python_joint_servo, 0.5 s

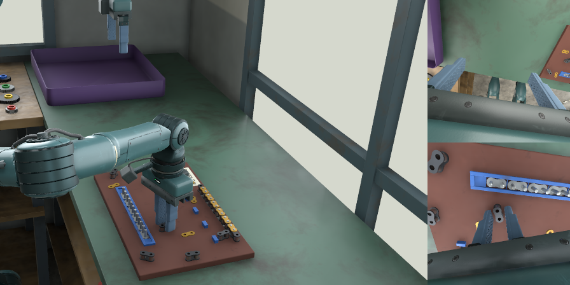R joints 121 53 -124 96 -72 80 16, 477 -307 32, 0 0 -100, -34 94 0, 22. L joints 140 23 -127 64 -45 100 -150, 508 202 267, 0 0 -100, 0 -100 0, 110. Torso joints 266. Base. Camera 127 -1281 727, 38 82 -44, 92 -39 7
right.servo_j([2.115, 0.927, -2.163, 1.678, -1.264, 1.404, 0.286])
right.gripper.move(0.022)
left.servo_j([2.446, 0.400, -2.217, 1.115, -0.780, 1.750, -2.621])
left.gripper.move(0.110)
torso.move(0.266)
base.move(0.000, 0.000, 0.000)

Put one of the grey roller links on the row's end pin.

right.servo_j([2.118, 0.927, -2.161, 1.677, -1.261, 1.409, 0.284])
right.gripper.move(0.000)
